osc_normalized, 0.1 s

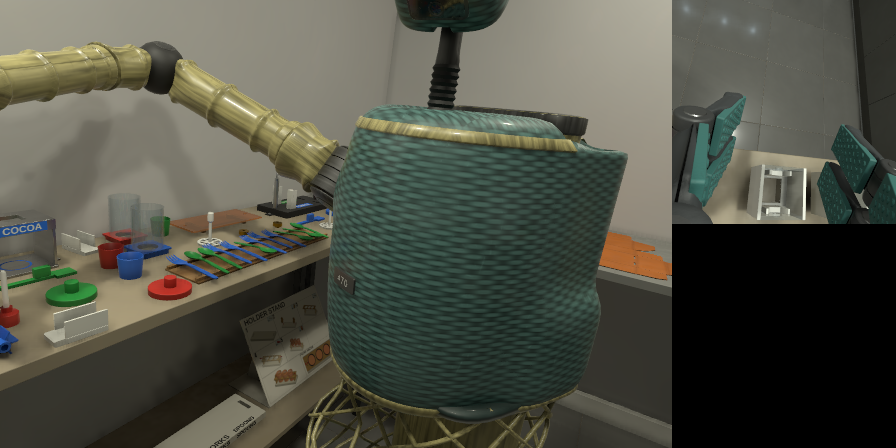R 720 -115 188, -4 66 -75, 94 28 19, 65. Base. Camera 583 566 404, -51 -82 -26, -86 51 10

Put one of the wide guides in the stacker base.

[-0.081, -0.044, -0.003, -0.068, -0.193, 0.152, -0.17, 0.000, 0.000, 0.000]
